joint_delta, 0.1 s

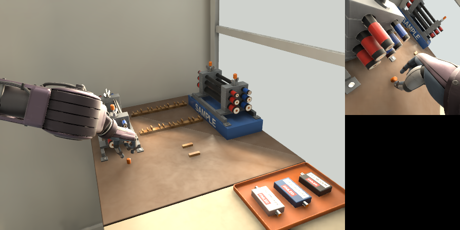R joints 77 49 -113 119 24 -64 95, 461 -146 42, 0 0 -100, 100 -1 0, 14, tips 12 21 104, 13 58 105, 6 37 62, -9 34 56, -18 33 50. Torso joints 703. Base. Camera 197 -841 529, 49 75 -44, 82 -57 -7

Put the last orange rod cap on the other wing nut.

R480492500481482510507501t500499500i499500500m500500500r500500499l500500500 B500500500
